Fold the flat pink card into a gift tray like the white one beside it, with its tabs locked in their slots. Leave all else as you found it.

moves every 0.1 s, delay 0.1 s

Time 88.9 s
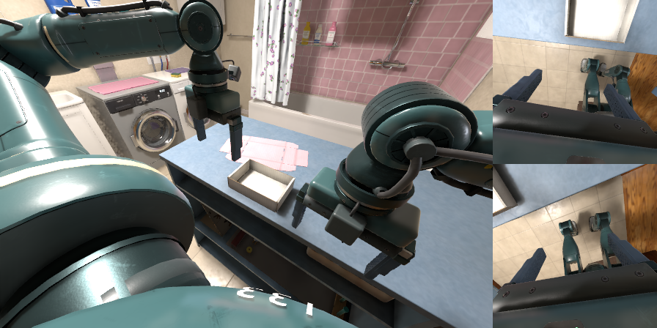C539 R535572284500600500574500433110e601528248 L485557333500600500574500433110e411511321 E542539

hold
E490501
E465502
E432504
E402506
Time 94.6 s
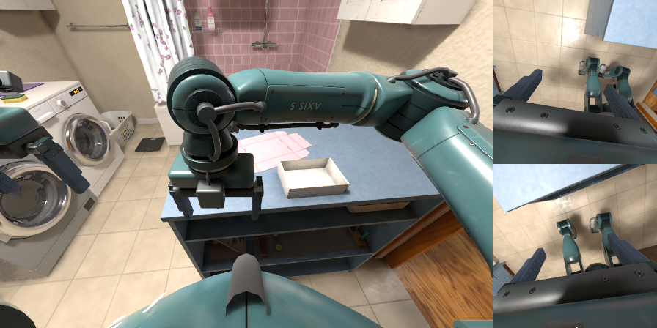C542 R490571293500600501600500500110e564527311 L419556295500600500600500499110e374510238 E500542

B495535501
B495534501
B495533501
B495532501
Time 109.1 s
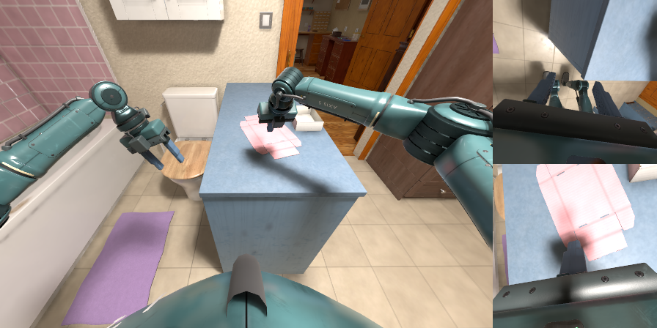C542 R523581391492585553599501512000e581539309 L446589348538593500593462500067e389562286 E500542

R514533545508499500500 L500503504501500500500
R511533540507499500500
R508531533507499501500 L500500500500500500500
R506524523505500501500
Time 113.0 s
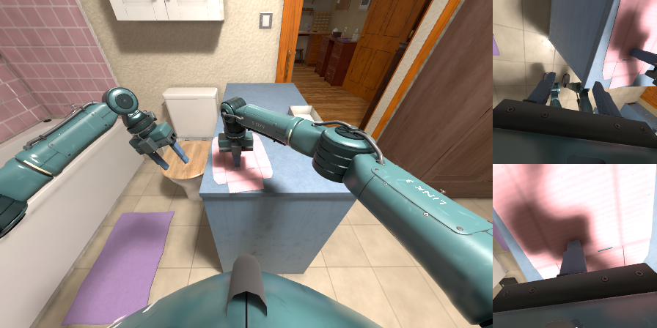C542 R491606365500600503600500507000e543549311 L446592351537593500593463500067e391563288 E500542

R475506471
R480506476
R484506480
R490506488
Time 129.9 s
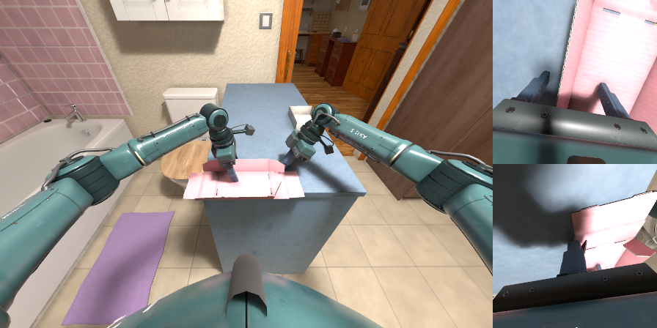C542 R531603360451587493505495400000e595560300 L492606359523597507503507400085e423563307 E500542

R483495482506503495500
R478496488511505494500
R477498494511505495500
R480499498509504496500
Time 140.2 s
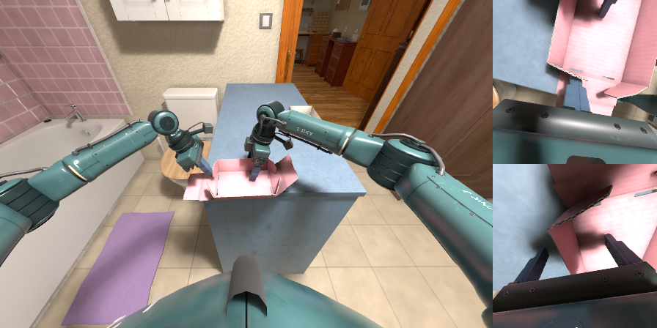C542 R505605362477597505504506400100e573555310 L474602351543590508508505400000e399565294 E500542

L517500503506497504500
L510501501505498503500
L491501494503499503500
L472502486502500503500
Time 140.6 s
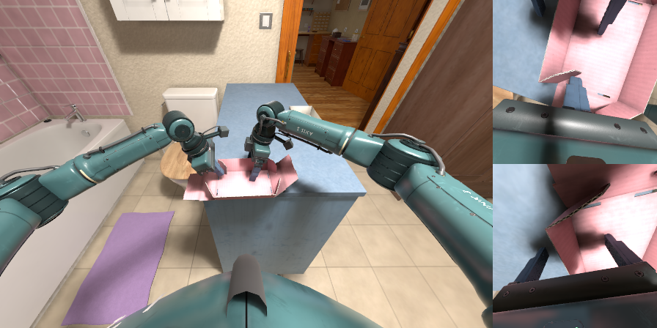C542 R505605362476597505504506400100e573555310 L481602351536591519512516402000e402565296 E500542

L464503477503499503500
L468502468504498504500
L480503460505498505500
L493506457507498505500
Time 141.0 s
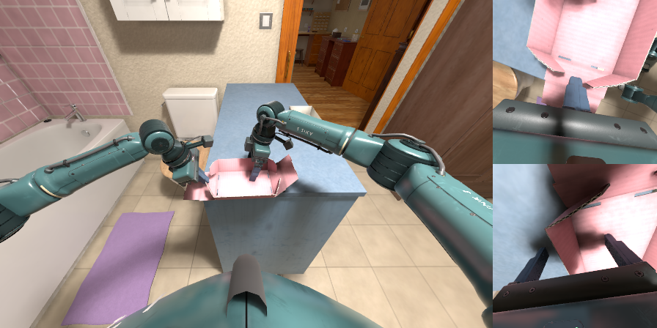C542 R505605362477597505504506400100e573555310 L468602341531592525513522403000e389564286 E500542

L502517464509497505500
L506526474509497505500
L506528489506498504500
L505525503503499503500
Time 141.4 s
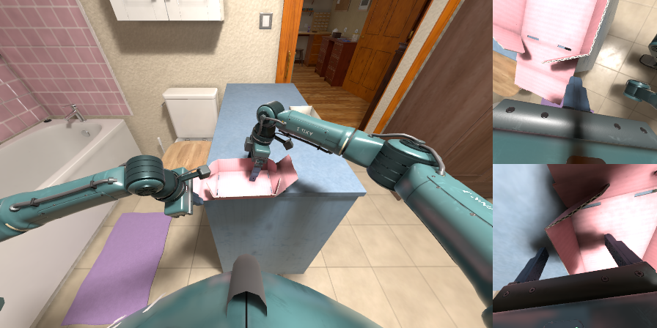C542 R505605362477597505504506400100e573555310 L467609325523590538515535408000e384567278 E500542

L502516512501500501500
L500504514500500498500
L501488510500500495500
L503476506500500494500
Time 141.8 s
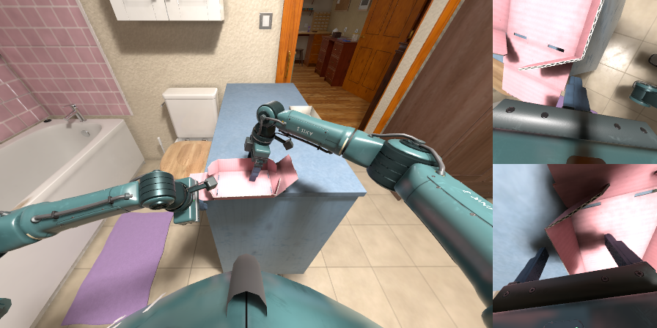C542 R505605362477597504504506400100e573555310 L468616327521589540515538409000e386571279 E500542

L507473505499501495500
L511474507498501495500e503490510
L514478510496501496500e509491516
L515482513495502498500
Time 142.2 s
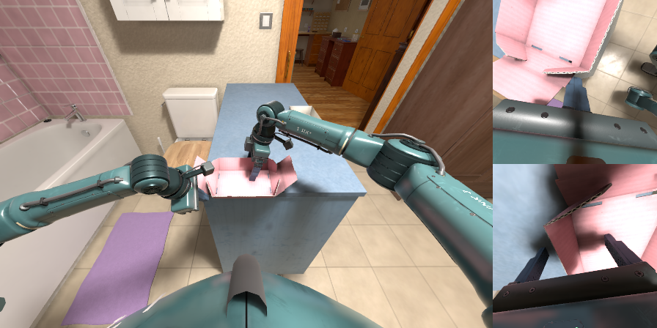C542 R505605363476597505504506400099e573555310 L471605329529588539517535408000e386567281 E500542

L517489512493503499500
L518496510492503499500
L514500507
L508501505
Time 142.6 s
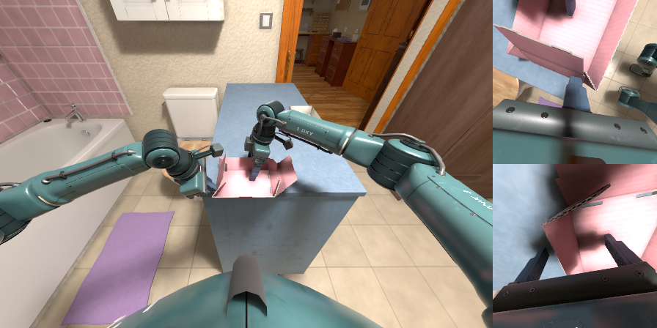C542 R505605363476597505504506400099e573555310 L478600334531591529515525404000e393565289 E500542

L504501503500500500500
L501501502
R501510499 L490501500500500499500
R501504500 L478501499500500497500
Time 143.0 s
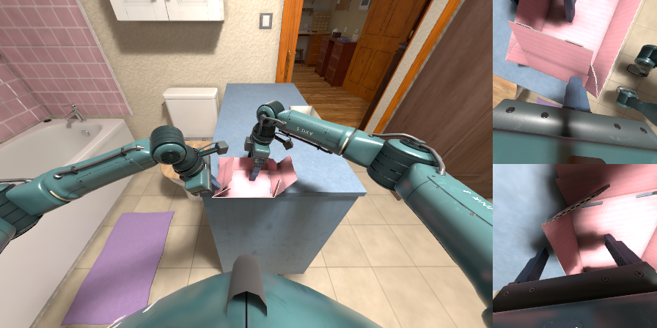C542 R505605363476597505504506400099e573555310 L479600335531591528514524404000e395565290 E500542

R501500501 L472503497500500495500
R501497501 L473505496500500495500
R501497501 L484503498500500496500
L495501500
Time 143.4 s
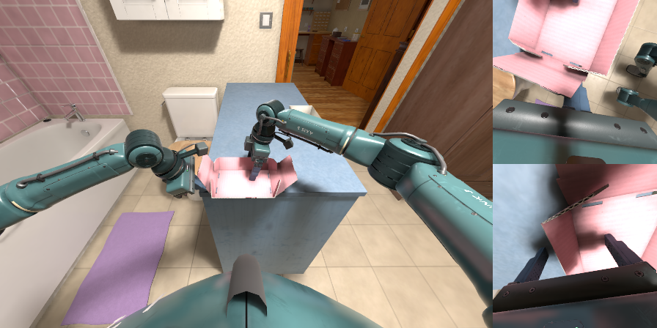C542 R505604362477597506504507400100e574554309 L468601333537589528516524404000e384564279 E500542

hold
R500500501 L500501500
hold
hold
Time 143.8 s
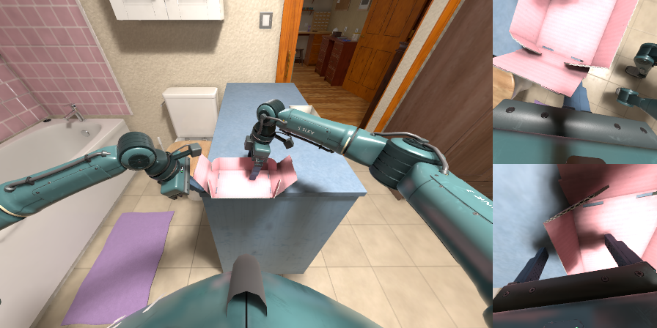C542 R505604363477597507504508400100e574554309 L467601333538588528516523404000e383564278 E500542

R500500500
R500499499
L500501499
hold
hold
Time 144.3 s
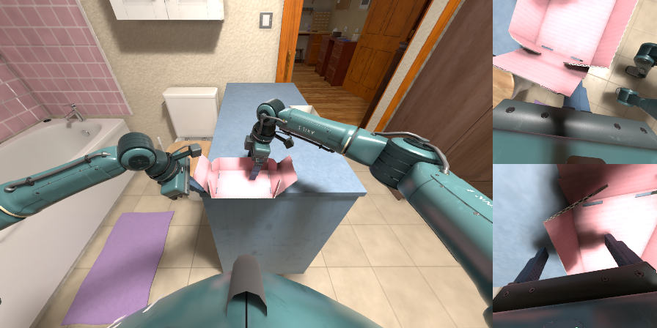C542 R505603362477597507504508400100e574554309 L467602333538588528516523404000e383564278 E500542

hold
R503501501498501501460 L498501501500501500540
R505501502496502502460 L496501502500502500540
R506501503496503502460 L495501502500502499540
R506501502497502501460 L495501502500502499540
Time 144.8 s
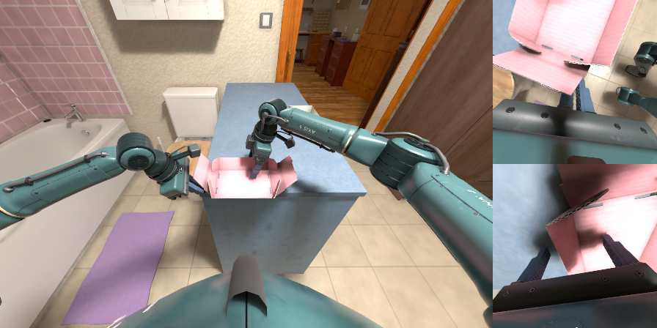C542 R506603363475597505502505400089e575555309 L467602333538588527515523404011e383564278 E500542

R505501501497501501460 L495502502499502499540
R504501501497501502460 L495502502499502499540
R503501501498501502460 L495502502500502499540
R502501500499501501460 L495501502500502499540
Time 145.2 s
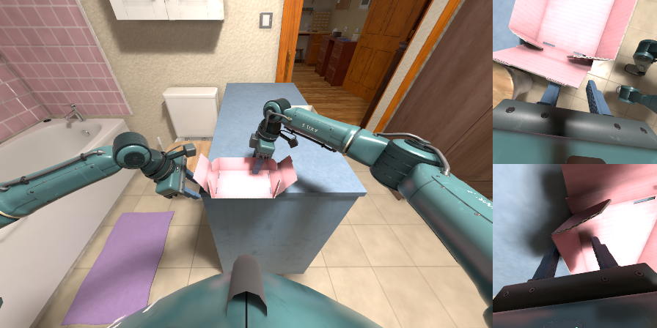C542 R508604364473596501500501400053e575555309 L464602334541588525512522403047e382564276 E500542

R501502498500500501460 L495501502499502499540
R501502496500500501465 L495502502
R501502495500500501500
R501504495
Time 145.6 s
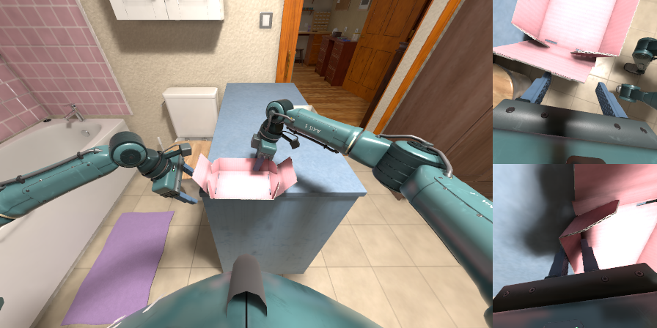C542 R509604363471596500499500400017e576556309 L462603335542587524510522403083e381563275 E500542

R500507497
R500509499
R500510499
R500510499499500500500 L500500501
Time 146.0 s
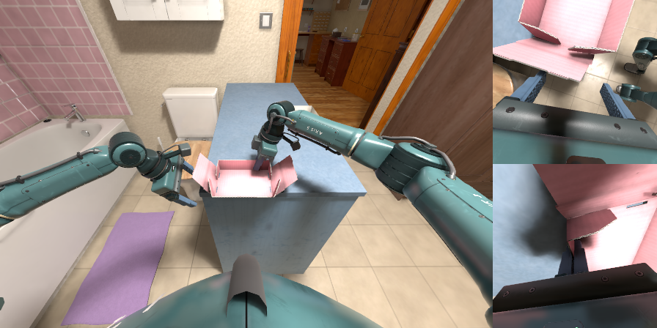C542 R509604362471596501499501400001e578556308 L462603335542587524510522403096e381563275 E500542

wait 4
L500501502
hold
hold
hold
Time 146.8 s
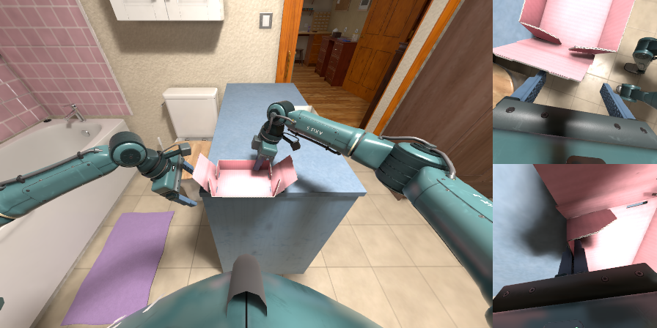C542 R509604362471596501499500400001e578556308 L462603336542587524510522403096e381563275 E500542

L509499501500500501500
L519499501500500502500
L522498502500500504500
L520496502500499506500
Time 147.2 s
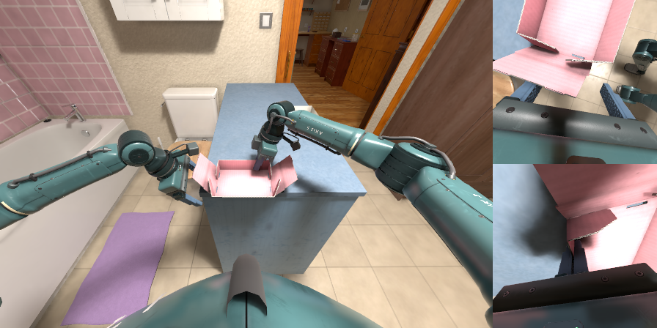C542 R509604362471596501499500400001e578556308 L467603336541588524510522403096e383564278 E500542

L518491503500499509500
L517487503500500510500
L516488504500500509500
L517491506500500508500
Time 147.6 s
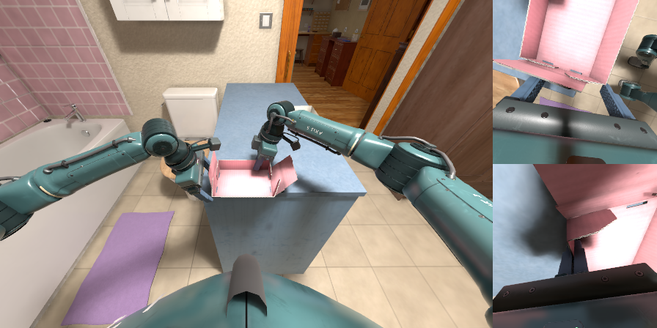C542 R509604362471596501499500400001e578556308 L475598336528593525507523403096e392564289 E500542

L519494512500501507500
L520499515499501506500
L517503516500501506500
L513507514499501506500
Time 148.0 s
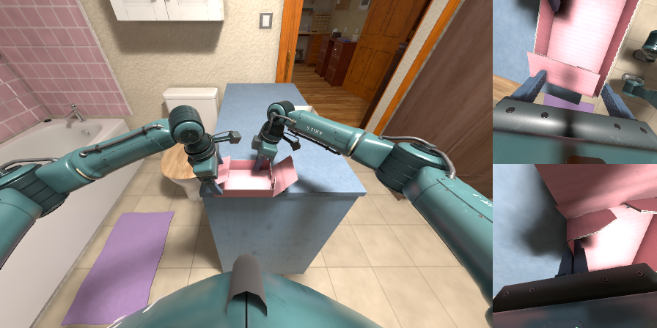C542 R509604362471596501499500400001e578556308 L482596341518595524505524403096e404561299 E500542

L510510509496501505500
L507512506493501504500
L504516505490501503500
L501517504488500502500e512500505
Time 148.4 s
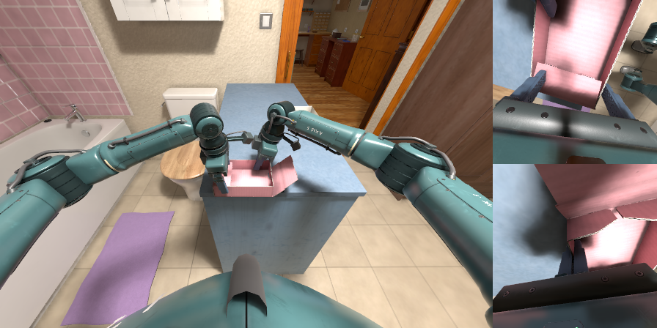C542 R509604363471596501499501400001e578556309 L486599344510598516501516401097e412560304 E500542

L499518504489500502500
L497516504491500502500
L494512504496499503500
L492507504500499505500
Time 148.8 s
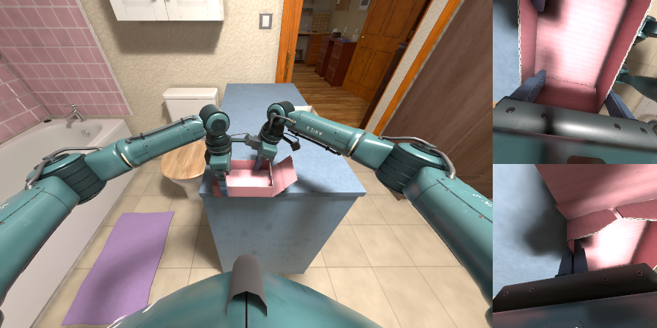C542 R509604363471596501498501400001e578556308 L485605344506600499499499400097e418561306 E500542

L487504503501499507500
L482502503501499508500
L478500502500499508500
L476501502500499507500
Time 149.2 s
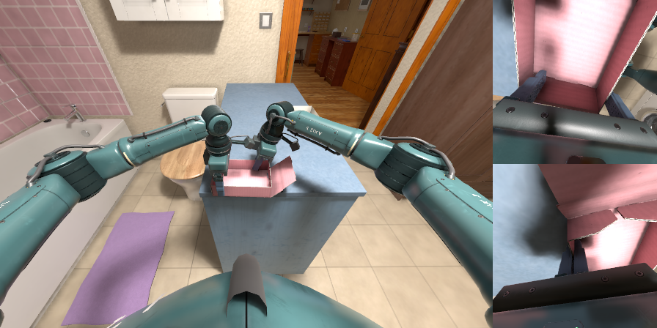C542 R508604362471596502498501400001e577556308 L482605344498600500498500400097e418559306 E500542

L479505502
L483509503
L485513502
L486516502498494504500
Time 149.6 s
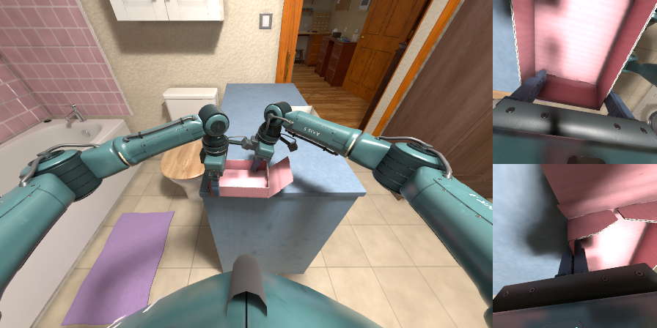C542 R507605362470595502498501400001e576557309 L479604344497600502495502400097e417559306 E500542

L487516502
L491513502
L503507502499496501500
L509506501499496500500
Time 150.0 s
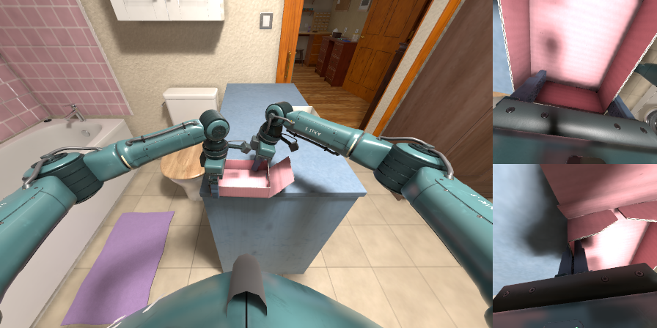C542 R508605362470595501497501400001e577557309 L478608344495600501497501400097e417560306 E500542

L508506501
hold
L502505501
hold
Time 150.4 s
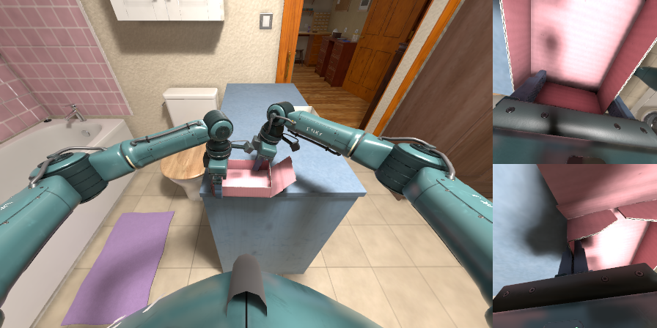C542 R509605363470595502498501400001e578557309 L480608344494600501500501400097e419560306 E500542

hold
L504500502499501496500
L506494502499502494500
L505485502504501495500
L503478502511500497500
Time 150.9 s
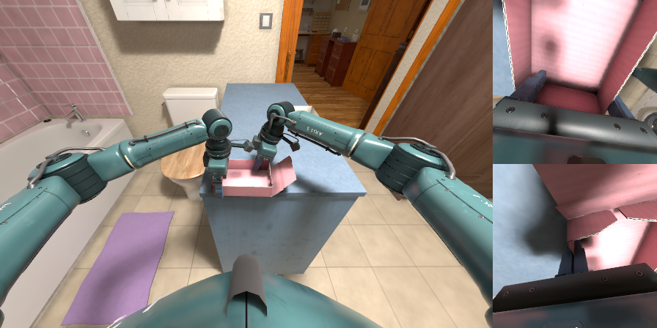C542 R509604362470595501498501400001e578557308 L482606344498600501498501400097e418560306 E500542

L501477502515500499500
L499480501515500499500
L492489501511499499500
L485500501506499499500
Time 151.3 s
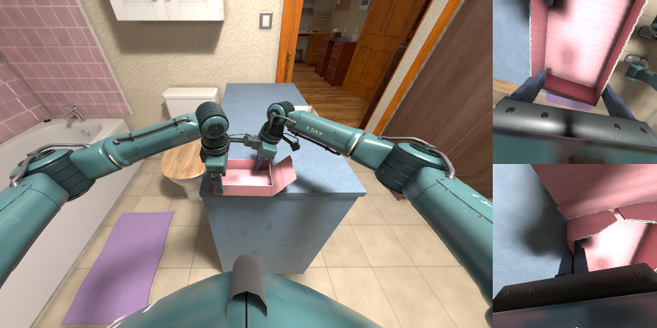C542 R509605362470595501498500400001e578557308 L482598344500598520498520402097e414557305 E500542

L487510502502500500500
L493515502499500500500
L497513502
L498511502
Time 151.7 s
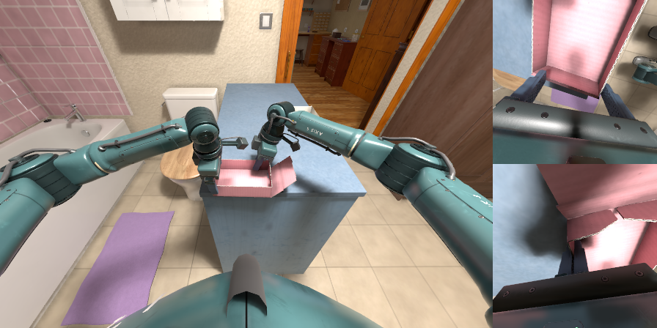C542 R509605363470595501498501400001e578557308 L478599344501597525499525403097e409558303 E500542

hold
L498510502498500501500
hold
hold
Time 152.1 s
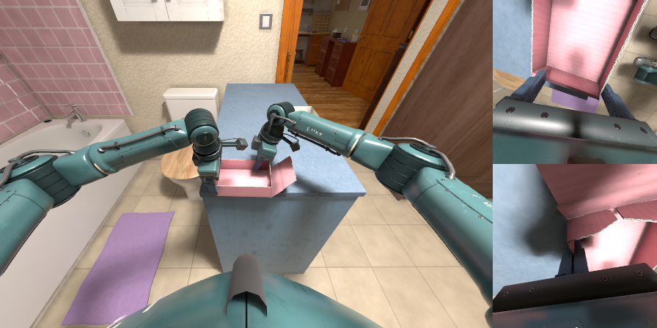C542 R509605363470595502498501400001e578557309 L478599344501597526498526404097e409559303 E500542

R501509498498499499513
R501508498
R500502500
R500498499 L498509501
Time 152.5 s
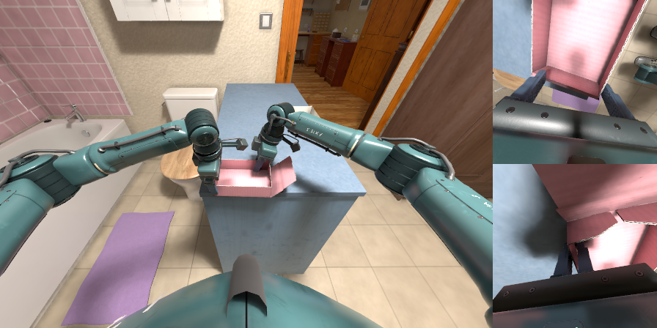C542 R509605362471596501498500400014e578557309 L478599344501596526498526404097e409558302 E500542

R501488500 L498508501
R503476501 L498506501
R506469501500501500500 L499499498495500500500e501494502
R510465500 L502492495493500500500
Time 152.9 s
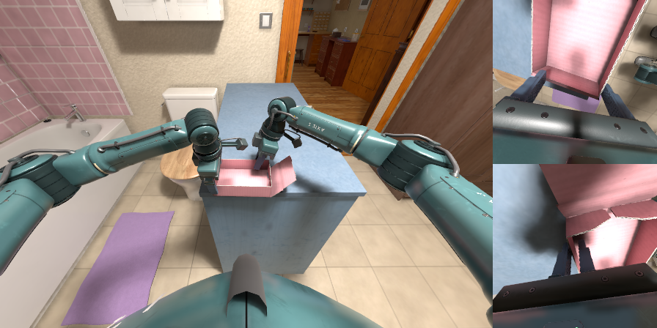C542 R510600362471596500499499400014e578554309 L478599344501596526498526404097e409558302 E500542

R518467496 L510491494492500500500
R527471492500500501500 L516495495491500500500
R536478490500500502500 L512503496487500500500
R543485488500500502500 L504510497484500500500
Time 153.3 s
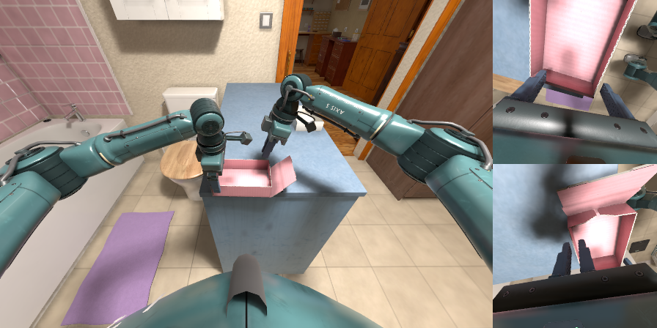C542 R518585360470595501497500400014e586548307 L481596342500599515498515401096e413556305 E500542

R547495487500500505500 L500516498485500500500
R547506488499500508500 L499519499488500500500
R539519491499500509500 L498519499494500501500
R524530494500500508500 L496516500498500502500
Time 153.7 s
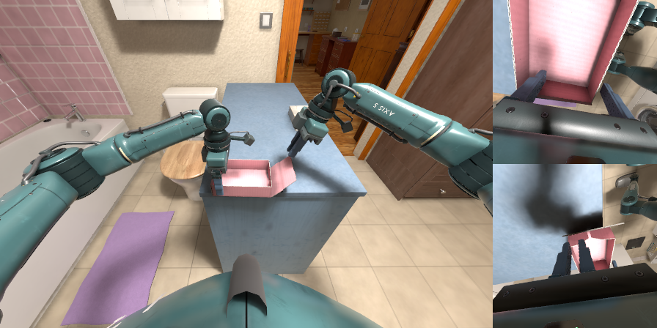C542 R538583354463593501497500400014e604550297 L482602341500600494498494400096e418558306 E500542

R504534497500500508500 L496513500500500502500
R489532500500500507500 L497511500501500502500
R488520500 L498508500500500502500
R495508501 L498508500
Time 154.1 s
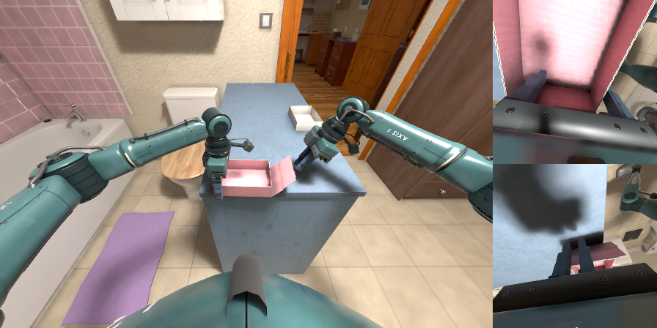C542 R541596353452588501497500400014e609558291 L481607341498600493498493400096e419560306 E500542

hold
hold
hold
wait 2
R500501502
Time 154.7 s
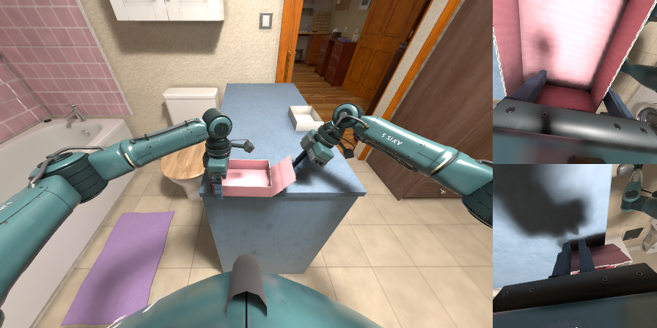C542 R540598353452588501497500400014e609559291 L481607341497600494498494400096e419560306 E500542

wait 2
R500501501
hold
R493502501 L497509500
R480504502500500498500 L496512500
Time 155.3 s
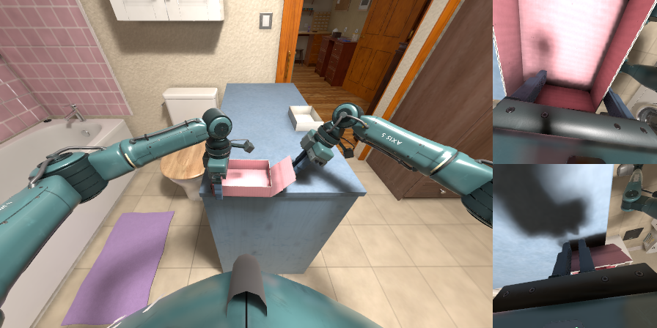C542 R540598353452588501497500400014e608559291 L481607341497600494498494400096e419560306 E500542

R473501502500500494500 L496513500
R475492503499500491500
R479486503499500489500
R481486502500500488500
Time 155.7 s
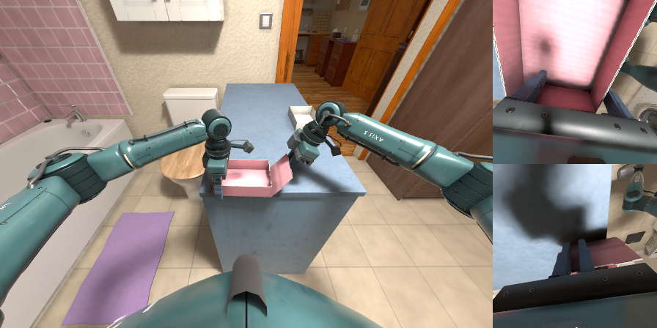C542 R531597354459591501497500400014e602557297 L481607341498600496498496400095e418560306 E500542

R481488502500500489500
R481492502500500492500
R480497502499499493500
R480500502499499493500
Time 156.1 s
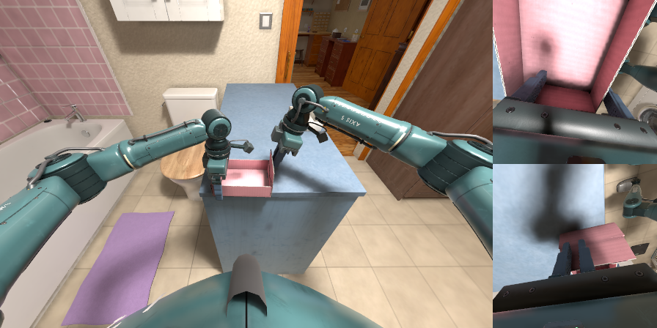C542 R522591354474596501497500400014e592551304 L481607341498600496498496400095e418560306 E500542

R480503502500500494500
R482506502500500494500 L496512500
R487510502500500494500
R492515502500500495500
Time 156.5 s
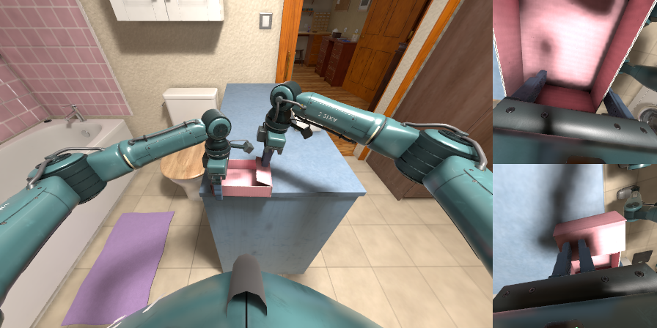C542 R514592354484599500497500400014e582549309 L481607341498600496498496400095e418560306 E500542

R495518501499500496500
R497521501499500497500
R500520501500500498500
R502519501500499498500 L495512500
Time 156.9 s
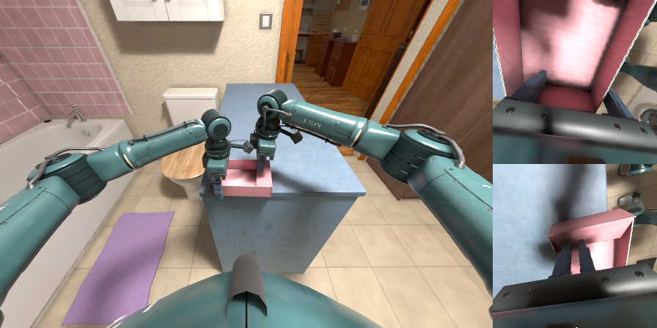C542 R512598354490600500497500400014e577551310 L481607341498600496498496400095e418560306 E500542

R504515501500500497500
R505508502500500496500
R508503502500500494500 L494512500
R513501502499500492500 L492511500496499503500
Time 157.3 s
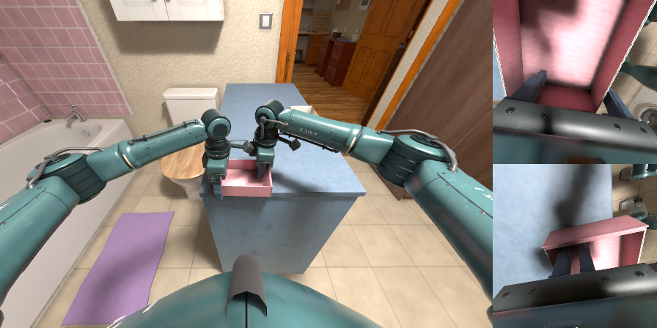C542 R513604354494600500498500400014e576553310 L481607341498600496497496400095e418560306 E500542

R518501501499500492500 L490511500
R524501502499501492500 L488510500496498504500
R525504502499501493500 L487510500
R518507502
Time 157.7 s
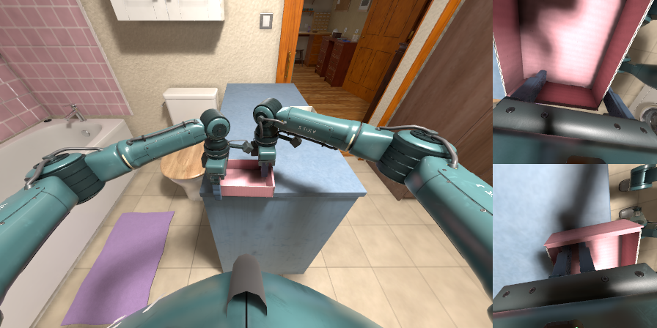C542 R517602354502600500498500400014e576550310 L481607341498600496495496400096e418560306 E500542

R511509502 L490509500
R511513502
R511516502 L491509500
R509515502
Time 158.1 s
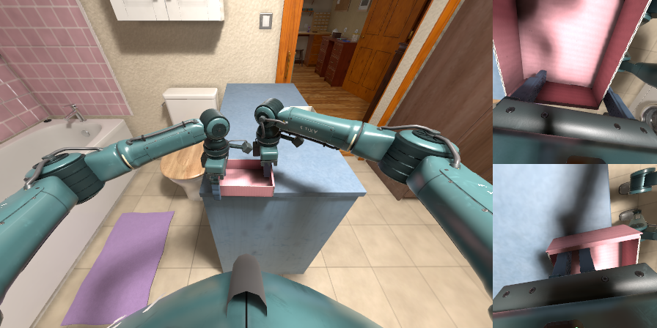C542 R518603354504600500498500400014e577551310 L480607341498600496495496400096e417560306 E500542

R505509502 L493509499
R500507502500501498500 L496509500496496502500
R497505502500500500500 L498509500
L498509499
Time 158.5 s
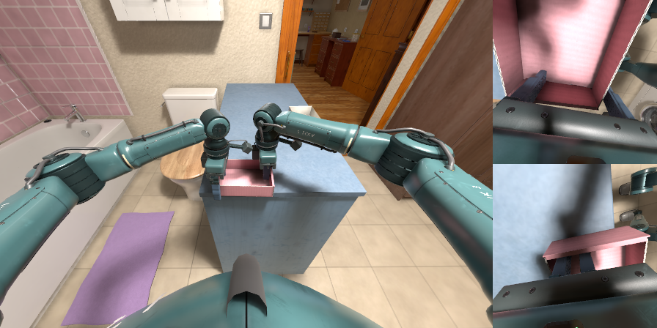C542 R518606354505600500497500400014e575552310 L480607342498600495496495400096e417560306 E500542

hold
hold
R496500501500500502500 L499508499
R493494501500500505500 L501507499
